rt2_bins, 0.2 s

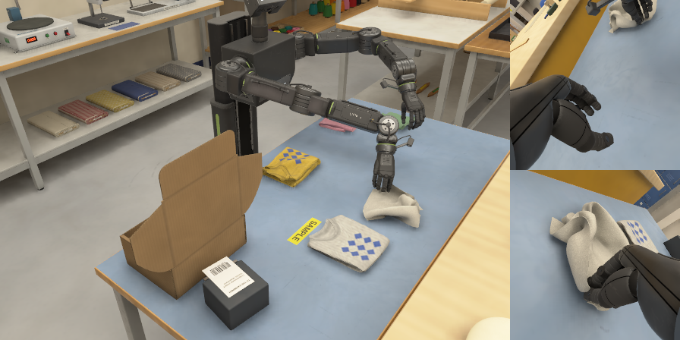R 712 -168 17, 0 -1 -100, 47 -88 0, 0, tips 12 34 105, 20 40 105, 4 41 106, -11 38 102, -23 40 92. L 635 138 103, 0 0 -100, -82 57 0, 35, tips 13 -16 105, 18 -63 106, 3 -63 105, -11 -64 102, -23 -65 91. Base. Camera 1176 -1332 882, -56 63 -55, 76 64 -4

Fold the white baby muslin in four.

0 128 129 130 129 128 131 255 128 128 128 128 128 128 128 128 128 128 128 128 128 128 128 128 128 128 128 128 128 146 128 128 128 128 128 128 128 128 128 128 128 128 128 128 128 128 128 128
